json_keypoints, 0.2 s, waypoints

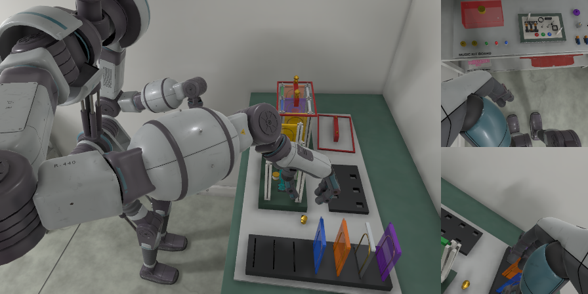R 688 -320 1048, 5 -1 -100, 100 -1 5, 39, tips 21 28 153, 34 87 154, 9 88 155. L 233 135 787, -56 -51 -66, -69 -16 71, 119, tips 21 14 152, 30 -130 154, 6 -130 154. Base. Camera 600 -828 1635, -17 74 -65, 98 16 -7
{"right": {"points": [682.1, -319.4, 1168.0, 658.5, -320.1, 1046.7, 717.2, -320.5, 1049.5], "thumb": [21.4, 28.4, 153.5], "index": [34.1, 87.5, 154.5], "middle": [8.7, 87.6, 154.7]}, "left": {"points": [299.9, 196.0, 865.5, 184.9, 124.6, 835.5, 281.0, 146.2, 737.5], "thumb": [21.4, 13.5, 151.9], "index": [29.9, -129.6, 153.6], "middle": [5.8, -130.1, 154.5]}, "base": [0.0, 0.0, 0.000]}

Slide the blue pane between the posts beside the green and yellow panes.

{"right": {"points": [712.0, -401.7, 1154.9, 688.5, -403.7, 1033.6, 747.3, -402.8, 1036.5], "thumb": [21.6, 28.3, 153.5], "middle": [9.6, 87.7, 154.7]}, "left": {"points": [299.0, 197.1, 864.7, 184.1, 125.6, 834.2, 281.2, 146.2, 736.9]}, "base": [-0.1, -0.2, 0.000]}
